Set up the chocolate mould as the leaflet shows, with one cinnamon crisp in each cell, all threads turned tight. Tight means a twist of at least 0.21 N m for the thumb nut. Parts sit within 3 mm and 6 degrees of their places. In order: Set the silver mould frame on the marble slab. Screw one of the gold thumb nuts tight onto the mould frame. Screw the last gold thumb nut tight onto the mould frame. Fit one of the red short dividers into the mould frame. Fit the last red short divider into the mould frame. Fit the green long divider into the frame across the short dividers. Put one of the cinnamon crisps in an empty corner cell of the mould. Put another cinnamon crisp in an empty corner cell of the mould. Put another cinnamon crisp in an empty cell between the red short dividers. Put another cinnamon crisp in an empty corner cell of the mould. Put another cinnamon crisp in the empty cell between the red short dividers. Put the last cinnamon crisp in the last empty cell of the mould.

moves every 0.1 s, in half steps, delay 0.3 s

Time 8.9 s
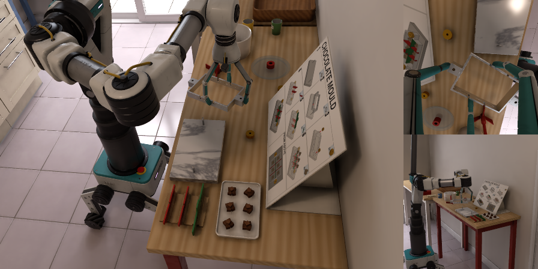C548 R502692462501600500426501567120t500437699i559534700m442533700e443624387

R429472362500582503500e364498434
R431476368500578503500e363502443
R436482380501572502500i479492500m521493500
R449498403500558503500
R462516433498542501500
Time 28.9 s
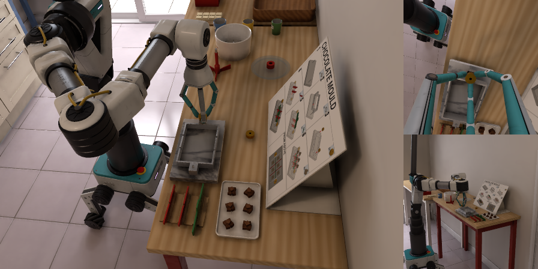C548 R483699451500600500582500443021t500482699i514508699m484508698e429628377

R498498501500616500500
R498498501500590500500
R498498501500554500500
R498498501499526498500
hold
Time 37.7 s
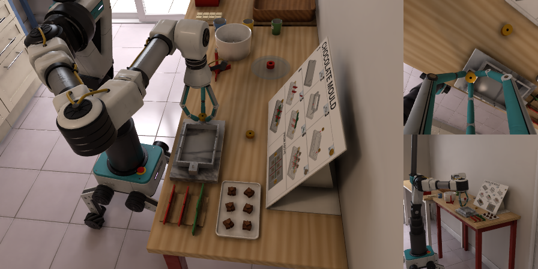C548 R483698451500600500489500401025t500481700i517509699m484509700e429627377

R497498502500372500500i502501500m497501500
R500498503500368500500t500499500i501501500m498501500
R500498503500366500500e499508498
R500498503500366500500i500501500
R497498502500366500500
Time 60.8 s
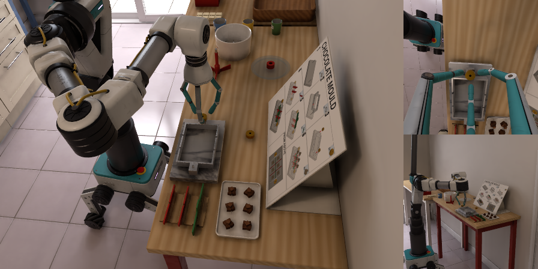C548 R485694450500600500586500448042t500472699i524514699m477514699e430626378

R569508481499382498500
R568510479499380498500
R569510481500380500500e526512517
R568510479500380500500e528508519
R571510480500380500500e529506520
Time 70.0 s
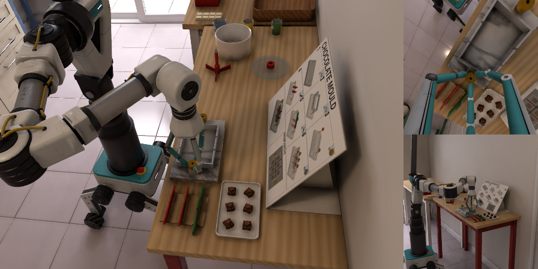C548 R476699403500600500596500473021t500483698i515508698m485508699e393633365

R500496503499640498500
R500496503500640500500
R500496503500638500500e497498500
R500496503500634500500
R500496503499616498500
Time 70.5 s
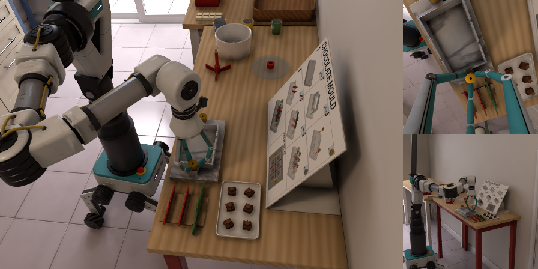C548 R476699403500600500528500404021t500483698i514508698m485508699e393633365

R500496503499592498500
R500496503500556500500
R500496503500528500500
hold
hold
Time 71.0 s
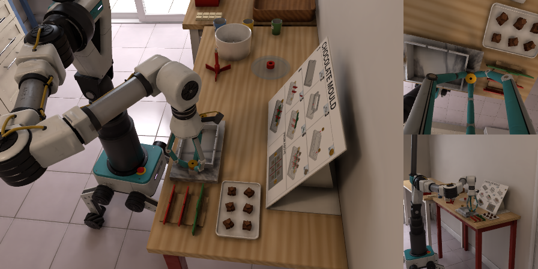C548 R476699403500600500447500416021t500483698i514509698m485509699e393633365

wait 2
R498496504t501509498i486492495m513494495
R497494502500496500500t500503499i495497498m505498498
R497494502500478500500t500499500i501500500m499500500
R497496502500454500500t500499500i501501500m499500500
R497496502500422500500t500498500i501501500m499501500
R497496502500394500500t500498500i501501500m499502500e492496499
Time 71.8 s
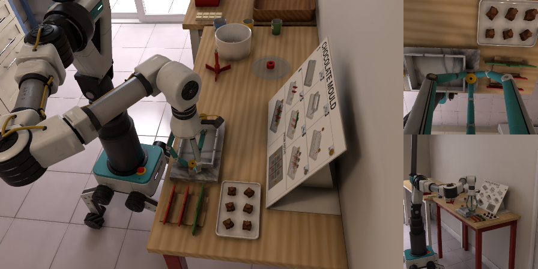C548 R476699403500600500442500419023t500483699i515509699m484509699e393633365

R498498504500376500500m499501500
R498498504500368500500i501499500
R498498504500368500500i501500500m499500500
R498498501500366500500t500499500i502500500m499501500
R498498501500366500500
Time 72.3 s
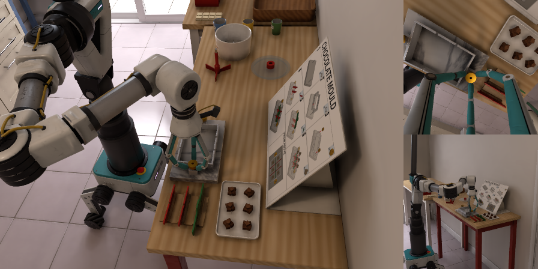C548 R476698403500600500504500400028t500480699i517511699m482510699e393632365

R498496501500366500500t500499500e494496499
R500498503500368500500t500499500i501501500m499500500
R500498503500368500500t500498501
R500498503500366500500
R498496501500366500500
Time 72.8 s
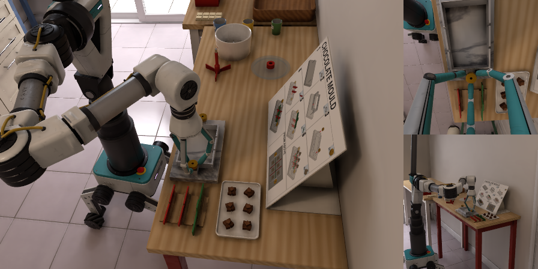C548 R476698403500600500585500447031t500479699i519511699m481511699e392632365

R498496501500366500500
R497496502500368500500m499501501e497498500
R498498504500366500500
R500498503500366500500
R500496503499366498500
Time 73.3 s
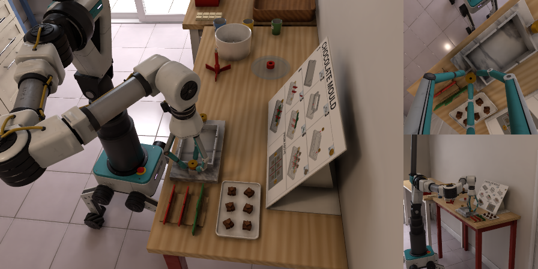C548 R476698403500600500591500541033t500477700i520512699m480511699e392633365

R498498504499368498500
R498496504499368498500e498498501
R498498501498366501500
R498498501498366501500
R498498501500366500500
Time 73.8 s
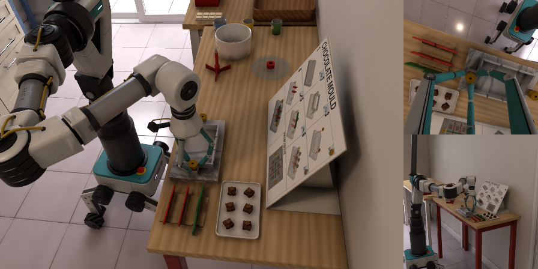C548 R476698403500600500518500598034t500477700i520512699m479512700e392633365

R500498503500366500500
R500496503500366500500e493498498
R500496503500366500500
R500496503500368500500
R497498502500368500500
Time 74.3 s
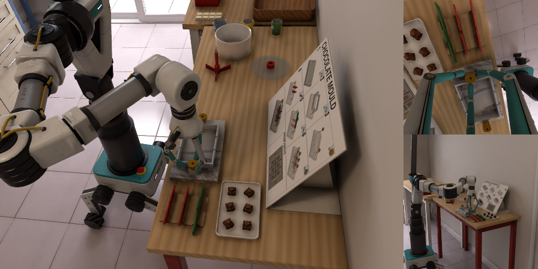C548 R476698403500600500428500570034t500477700i520512699m479512700e393633365

R497498502500370500500t500503500i499499501m503498500
R498498504500388500500t500505500i497498501m505497500e494498499
R500498503500416500500t500505500i496498500m505497500
R500496503500468500500t500502499i498499499m502499499
R498498501500520500500t500506498i493496497m507496497
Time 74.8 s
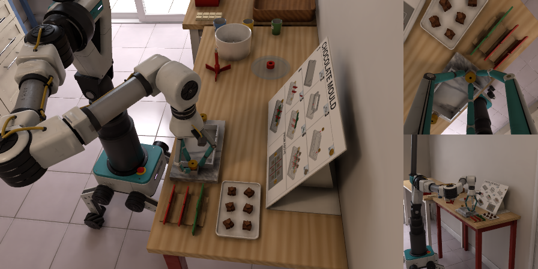C548 R476698403500600500402500481032t500478700i520511700m481511700e393633365

R498498501499572498500t500510496i487492495m513493495
R500496503499606498500t500510497i488493496m512493496
R498496504499624498500m511492496
R498496501500630500500e497496500
R498496501500632500500i488493496m511491496
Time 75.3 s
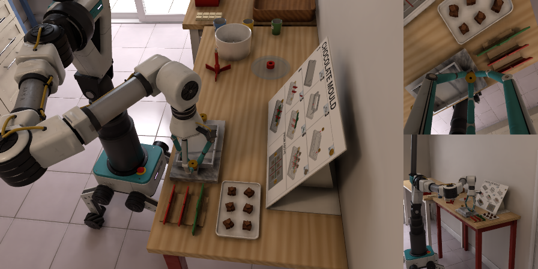C548 R476699403500600500402500480022t500482699i515509699m486509699e393633365

R498496501500634500500t500510497
R497496502500634500500
R497496502500634500500m512491495
R497496502500634500500t500511497i488493496e494496499
R497496502500634500500t500512496i487492495m515490494
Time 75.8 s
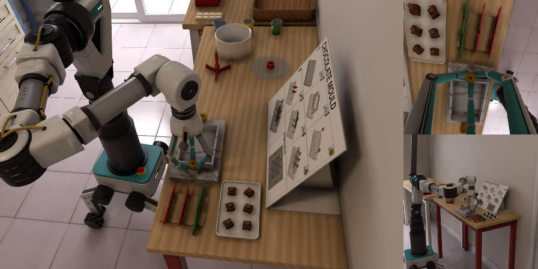C548 R476699403500600500427500568022t500482699i515509699m486509699e393633365

R497496502500634500500t500513496i486491495m516489494
R497496502500634500500
R497496502500634500500
R497496502498632501500
R497496502500632500500e494496499
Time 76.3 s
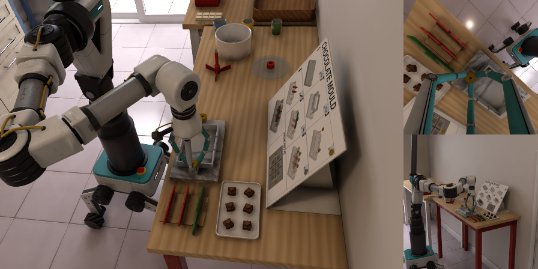C548 R476699403500600500516500599021t500483699i514509699m486509699e392633365

R497496502500634500500
R497496502500634500500m516488493
R498496504500634500500
R498496504500634500500
R497496505500634500500e497496500
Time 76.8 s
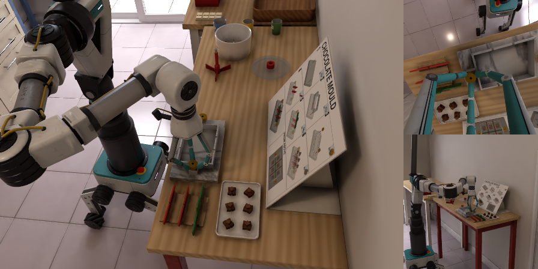C548 R476699403500600500591500542021t500483698i515509699m486509699e392633365

R497496505500634500500i486490494m515487493
R498494504500632500500
R498496504500632500500
R498496504500634500500
R498496504500634500500
